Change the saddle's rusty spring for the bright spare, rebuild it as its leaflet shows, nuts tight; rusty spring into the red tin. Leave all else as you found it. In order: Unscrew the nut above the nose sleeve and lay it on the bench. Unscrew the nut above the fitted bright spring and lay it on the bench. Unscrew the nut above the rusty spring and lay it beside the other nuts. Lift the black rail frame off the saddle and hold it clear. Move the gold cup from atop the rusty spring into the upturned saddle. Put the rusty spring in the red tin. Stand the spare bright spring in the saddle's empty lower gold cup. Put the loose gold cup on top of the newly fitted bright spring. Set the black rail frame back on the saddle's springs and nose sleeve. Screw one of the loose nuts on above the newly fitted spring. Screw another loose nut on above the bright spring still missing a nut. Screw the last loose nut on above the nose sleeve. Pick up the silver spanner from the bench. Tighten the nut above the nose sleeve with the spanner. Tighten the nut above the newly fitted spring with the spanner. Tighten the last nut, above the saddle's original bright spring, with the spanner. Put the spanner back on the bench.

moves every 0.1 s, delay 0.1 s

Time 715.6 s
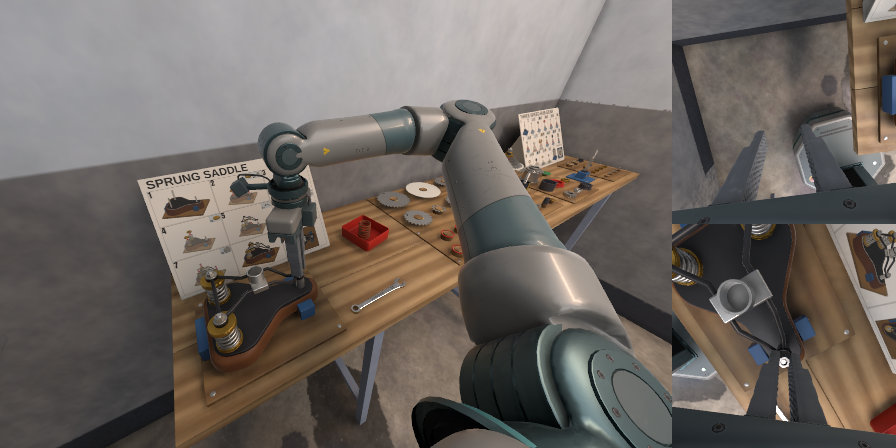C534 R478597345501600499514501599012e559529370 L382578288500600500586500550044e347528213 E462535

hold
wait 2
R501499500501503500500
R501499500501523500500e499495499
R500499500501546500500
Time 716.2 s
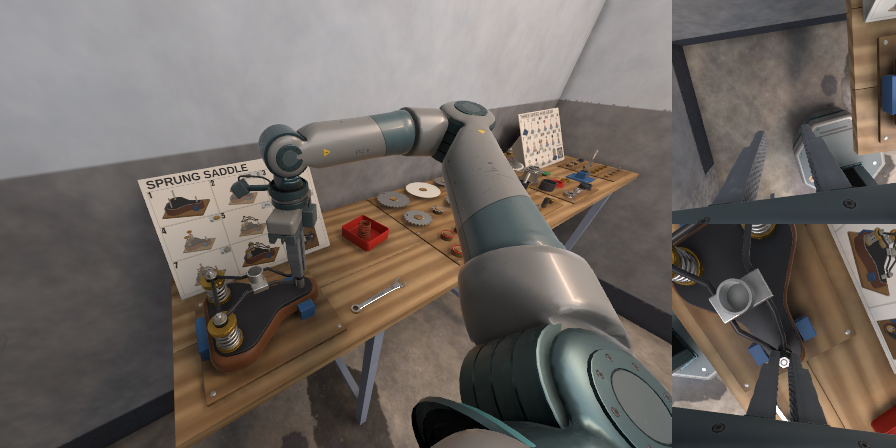C534 R478597345500600500519500598012e559529370 L382578288500600500586500550044e347528213 E462535

R500499500501564500500e500488497
R500499500500571500500
R500499500500573500500e500487496
R500499500501574500500
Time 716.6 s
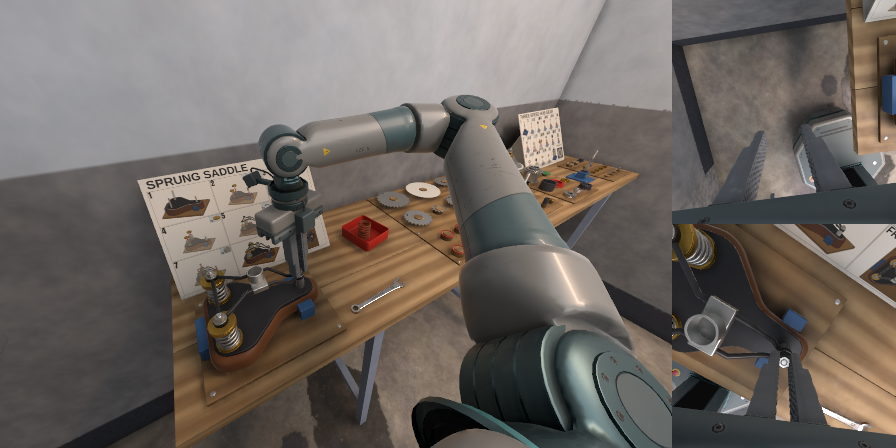C534 R478597345500600499575500566012e559525369 L381578289500600500586500550044e347528213 E462535

R500499500501574500500e499487496
R501499500501574500500
R501499500500574500500e498487495
R501499500500574500500
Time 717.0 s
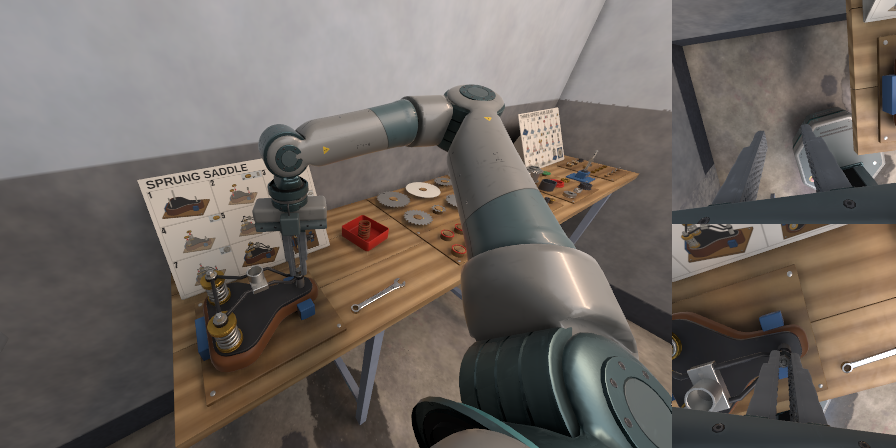C534 R478597345500600500599500488012e559521368 L382578289500600500586500550044e347528213 E462535

R501499500500574500500e498486495
R501499500500574500500
R501499500500574500500e497485494
R501499500500574500500
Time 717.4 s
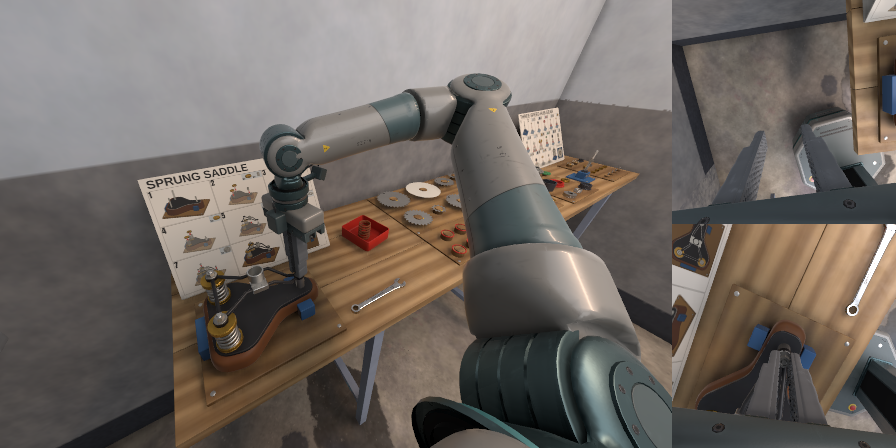C534 R478597345500600499556500417012e560517366 L382578289500600500586500550044e347528213 E462535

R501499500500573500500
R501499500500573499500e496485494
R501499500500574499500
R501499499500575499500e494481492
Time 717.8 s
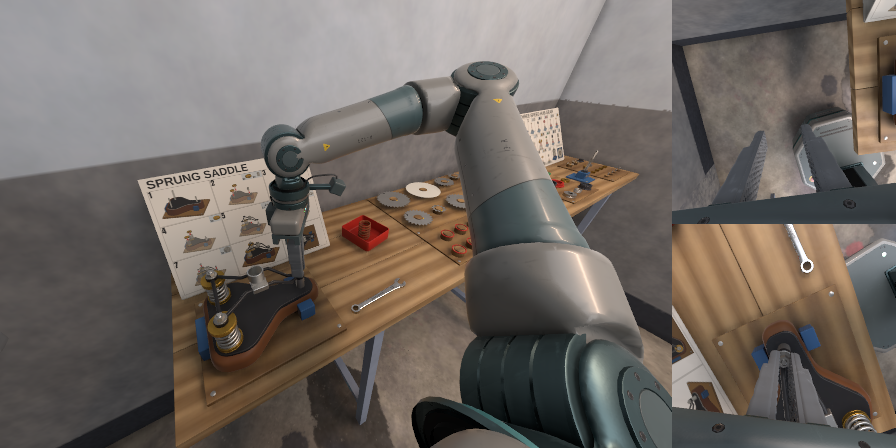C534 R478597345499600500465499406012e559512364 L382578288500600500586500550044e347528213 E462535

R501499499500576499500
R501500499500577500500e494481491
R501500499500577500500
R501500499500577500500
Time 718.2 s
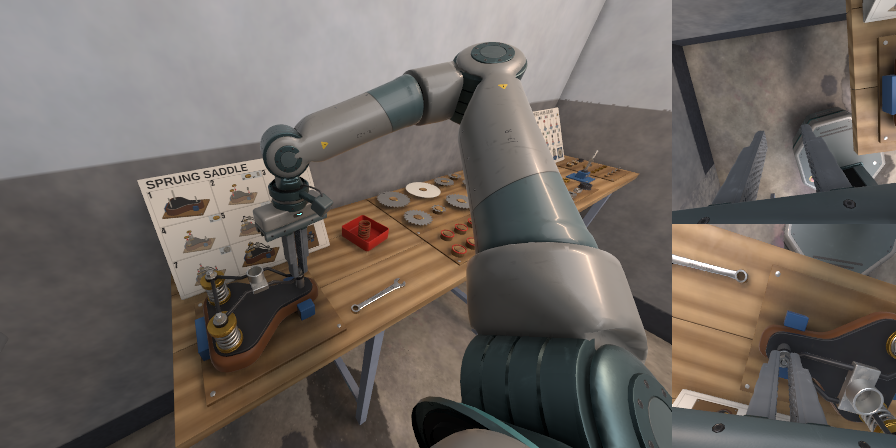C534 R478597345499600500406499467012e558506361 L382578289500600500586500550044e347528213 E462535

R501500499500577499500e492480490
R501500499500577499500
R501500499500570500500
R501499499500548500500
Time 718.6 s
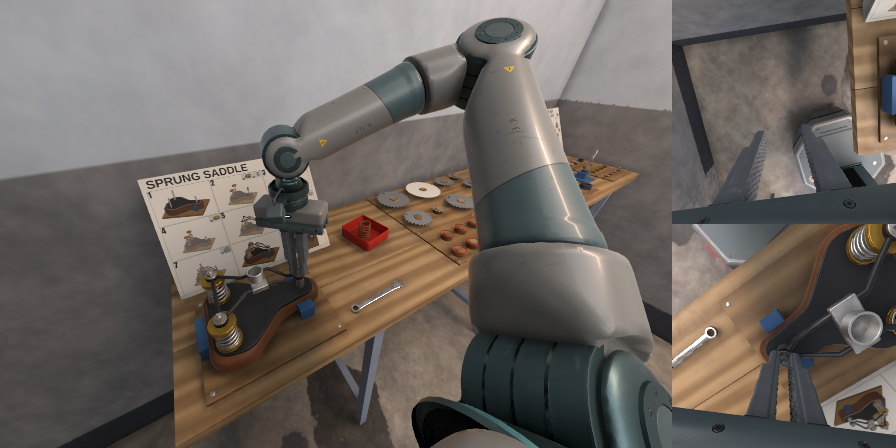C534 R478597345500600500409500543012e556499358 L382578289500600500586500550044e347528213 E462535

hold
R500499499500508500500
hold
hold
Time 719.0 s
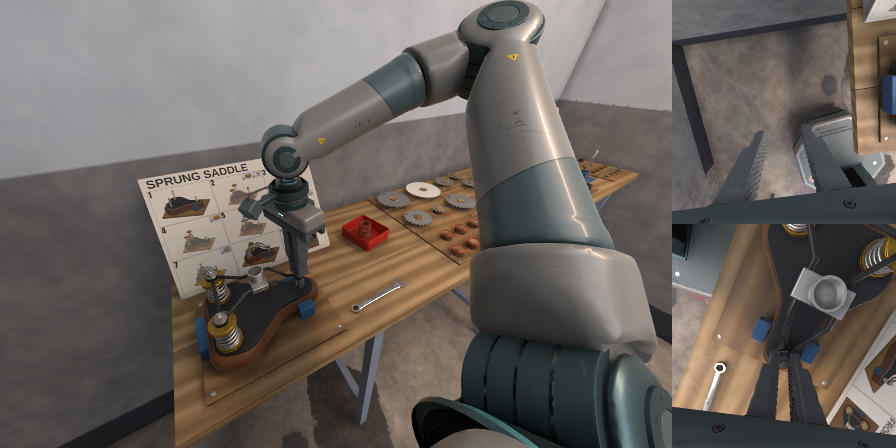C534 R478597345500600500427500569012e556497357 L382578288500600500586500550044e347528213 E462535

R500499499500500500510
R500499499500500500509
R501499499500499500500
R501500499500483500500e503521512
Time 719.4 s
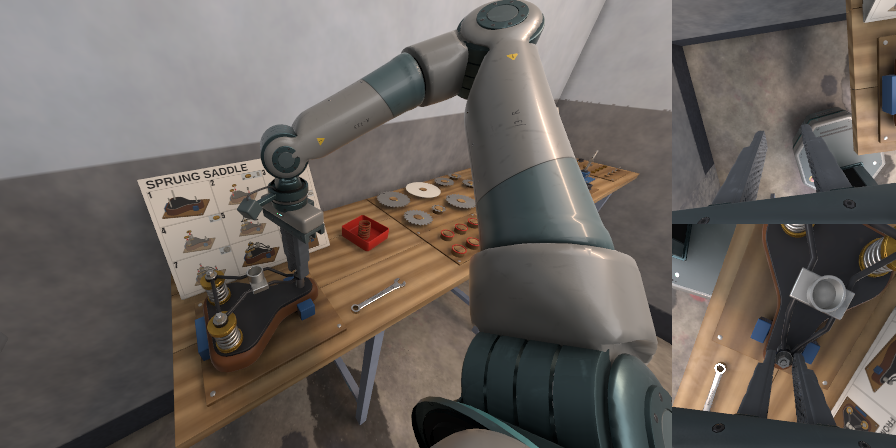C534 R478597345500600500427500569021e556497357 L382578288500600500586500550044e347528213 E462535

R501500499500459500500e507536521
R501500500500438500500
R501499501500428500500
R501499500500425500500
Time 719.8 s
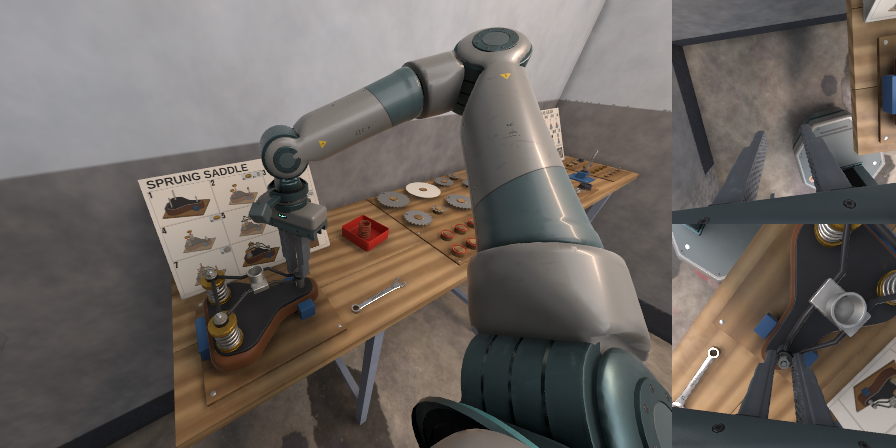C535 R478598345500600500402500518021e558508362 L382578288500600500586500550044e347528213 E462535

R501499499500425500500e502519508
R500499499500424500500
R500499499500424500500e500515506
R500500499500424500500
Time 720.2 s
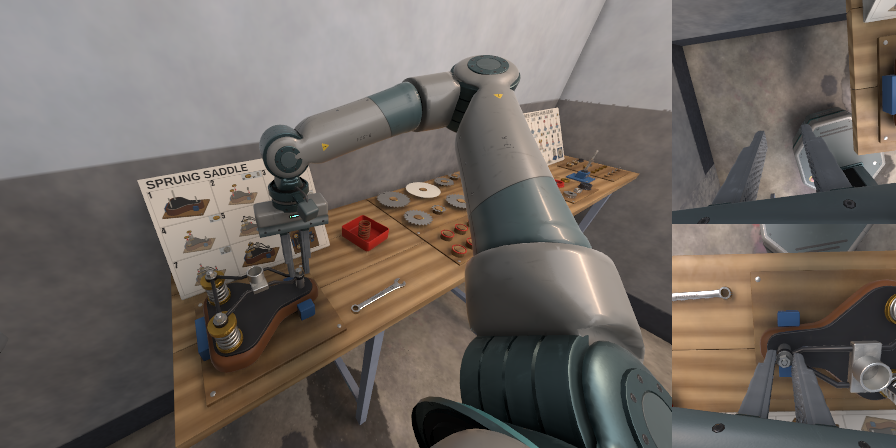C534 R478597345500600500416500445021e559514365 L382578288500600500586500550044e347528213 E462535

R501500499500425500500e500514506
R501500499500425500500
R501499499500424500500
R501499499500424500500e499513505
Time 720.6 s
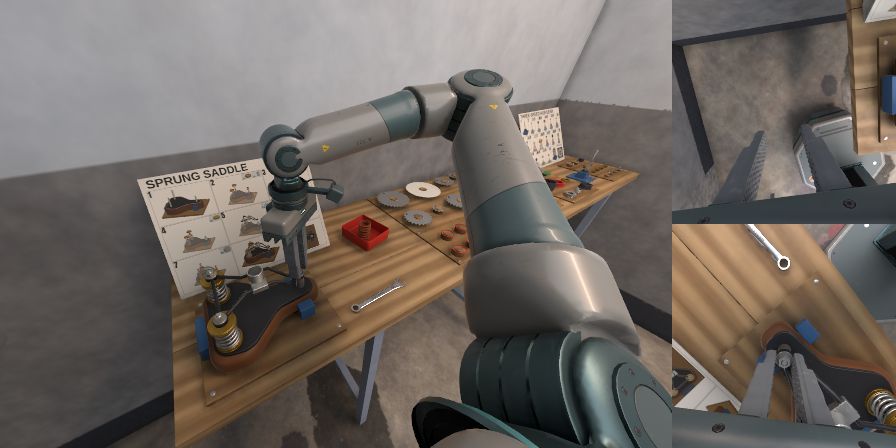C534 R478597345500600500488500401021e559519367 L382578288500600500586500550044e347528213 E462535

R501499499500424500500
R500499499500424500500
R500500499500424500500e498514505
R500500499500424500500
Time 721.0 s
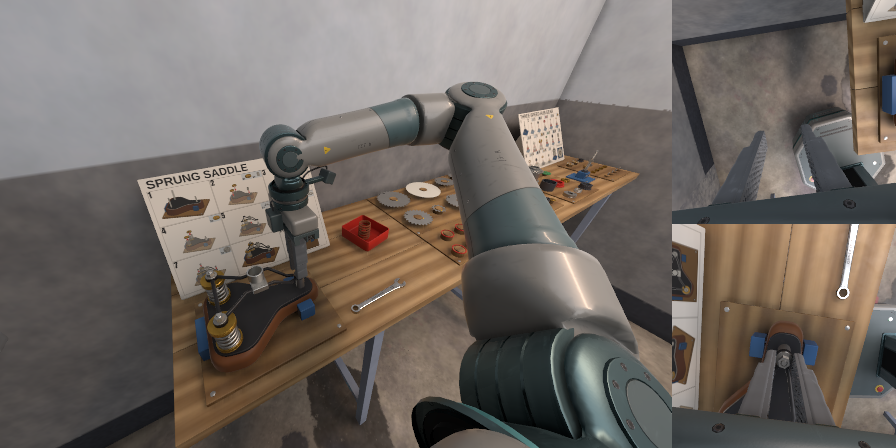C534 R478597345500600500576500435021e559523369 L382578288500600500586500550044e347528213 E462535

R501499499500424500500e499512504
R501499499500424500500
R501499499500425500500e496511503
R500499499500425500500
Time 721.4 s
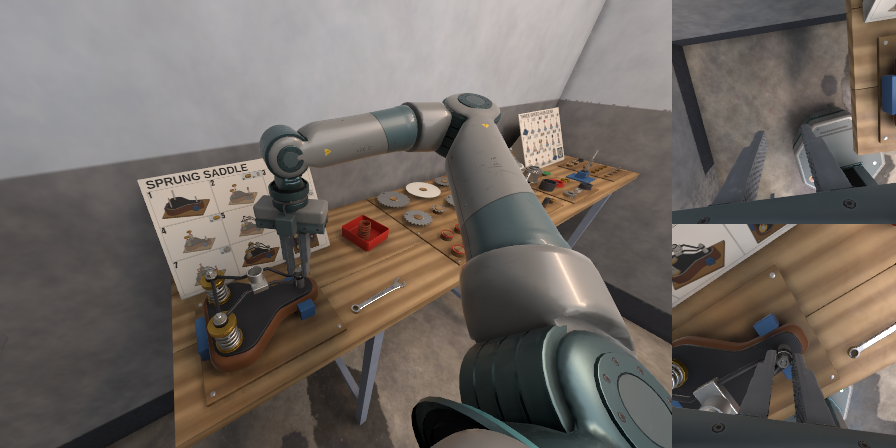C534 R478597345500600500600500506021e559528370 L382578288500600500586500550044e347528213 E462535

R500500499500425500500e496510503
R500499499500424500500
R501499500501425500500e497510503
R501499500501441500500
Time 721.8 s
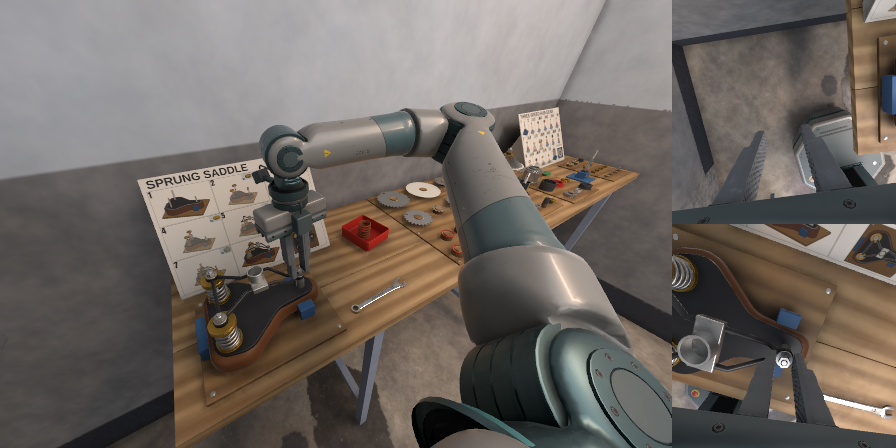C534 R478598345500600500551500586021e559531371 L382578288500600500586500550044e347528213 E462535

R501499499501465500500
R501500499
hold
hold
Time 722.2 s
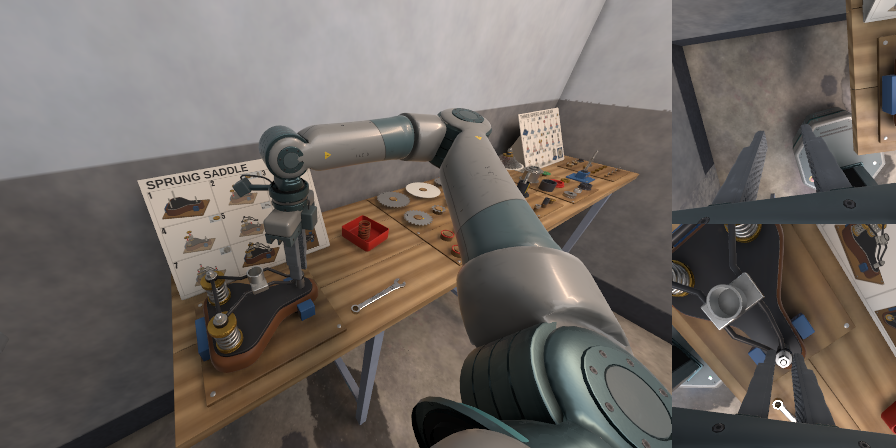C534 R478598345500600500523500597021e559532371 L382578288500600500586500550044e347528213 E462535

hold
R500499499500500500479
hold
hold
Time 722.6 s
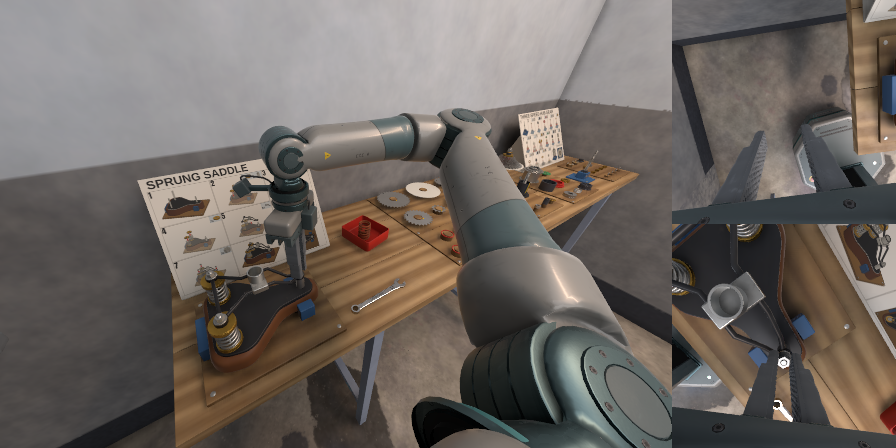C534 R478598345500600500523500597012e558532371 L382578288500600500586500550044e347528213 E462535

hold
R500499500500507500500
R500499499500529500500e499495499
R500499499500552500500
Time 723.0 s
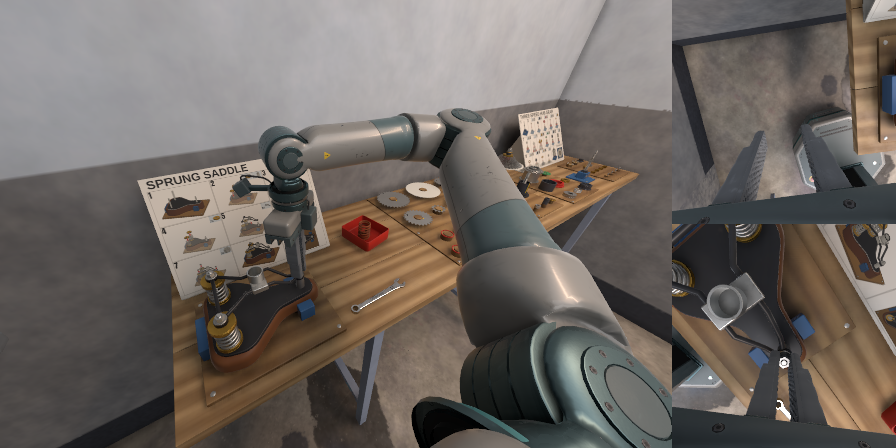C534 R478598345500600500531500595012e558532371 L382578288500600500586500550044e347528213 E462535

R500499499500568500500e499489497
R500499499500574500500
R500499499500575500500
R500499499500576500500e500489497
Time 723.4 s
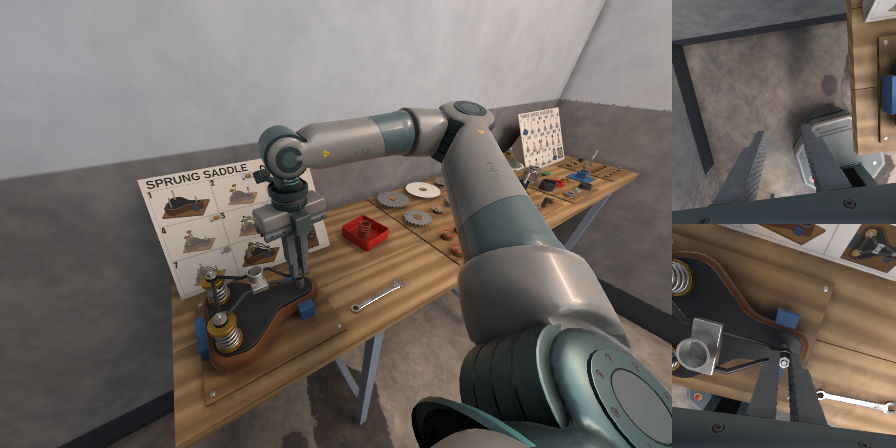C534 R478598345500600500590500543012e559529370 L381578288500600500586500550044e347528213 E462535

R500499499500575500500
R500499499500576500500
R500499499500575500500e500489497
R500499499500576500500
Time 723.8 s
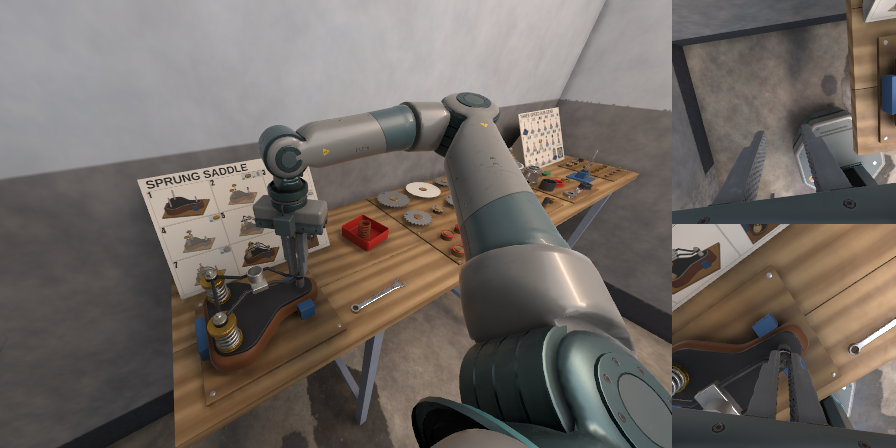C534 R478598344500600500591500459012e559525369 L382578288500600500586500550044e347528213 E462535

R501499499500576500500e500487496
R501499499500576500500
R501499499500575500500e499486495
R501499499500575500500
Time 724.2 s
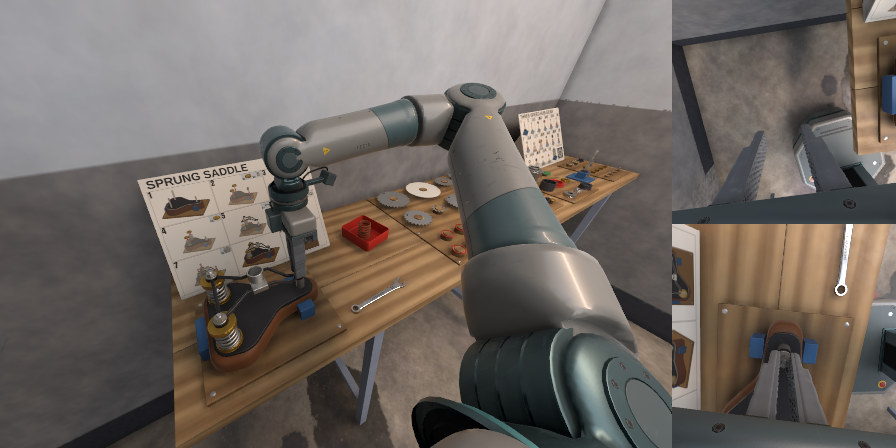C534 R478598344500600500527500404012e559521368 L382578288500600500586500550044e347528213 E462535

R501499499500575500500
R501499499500576500500e497485494
R501499499500576500500
R501499499500576500500
